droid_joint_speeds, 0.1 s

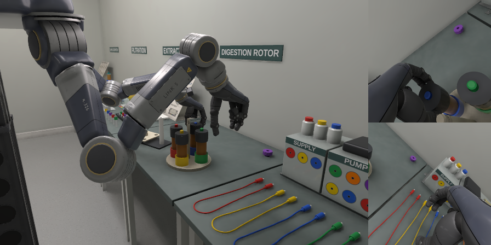R joints 71 43 -43 106 49 -97 -11, 450 -381 1033, 1 0 -100, 99 15 1, 57, tips 15 10 124, 24 83 125, 6 83 125, -10 40 66, -21 39 60. L joints 0 49 -56 72 9 -81 56, 578 -25 920, 0 0 -100, -100 -6 0, 44, tips 15 -18 124, 24 -77 125, 6 -76 124, -10 -40 63, -21 -39 57. Torso joints 631. Base. Camera 26 -891 1245, 48 83 -29, 87 -50 -1

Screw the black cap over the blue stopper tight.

[0.01, -0.01, 0.00, -0.01, 0.00, 0.01, -0.02, 0.41, 0.000, 0.000, 0.000, 0.000, 0.000, 0.000, 0.000, 0.000, 0.000, 0.000, 0.000, 0.000, 0.000, 0.000, 0.000, 0.60, 0.04, -0.14, 0.02, 1.40, 0.88, -2.36, 0.70, -0.008, 0.029, 0.030, -0.002, -0.018, 0.008, 0.002, -0.009, 0.022, 0.000, 0.000, 0.000, 0.000, 0.000, 0.000, 0.003, 0.000, 0.000, 0.00]
